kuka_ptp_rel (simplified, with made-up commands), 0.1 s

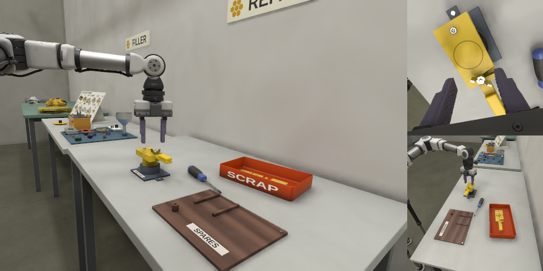R joints -70 101 89 106 79 88 -99, 703 140 124, -1 1 -100, 89 -45 -1, 50. Torso joints 625. Base. Camera 237 -450 285, 76 62 -19, 64 -77 4

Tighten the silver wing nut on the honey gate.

PTP_REL {A1 0.16, A2 1.01, A3 0.56, A4 0.49, A5 -0.51, A6 -0.95, A7 -11.50}
